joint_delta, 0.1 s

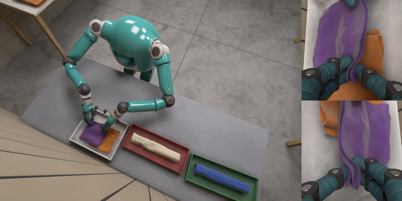R joints 76 40 -51 97 38 -62 61, 637 -13 40, 61 36 -70, 76 0 66, 0, tips 0 -8 147, 12 8 148, -12 8 148. L joints 68 50 -41 103 47 -61 50, 635 105 50, 60 -36 -71, -76 1 -65, 0, tips 0 11 147, 12 -6 148, -12 -7 148. Torso joints 412. Base. Camera 756 482 1116, -38 -16 -91, -43 90 2

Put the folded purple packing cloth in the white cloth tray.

R495498501501491503507500t500515493i500489495m500489495 L499500500499500501499499t500485493i500512495m500512495
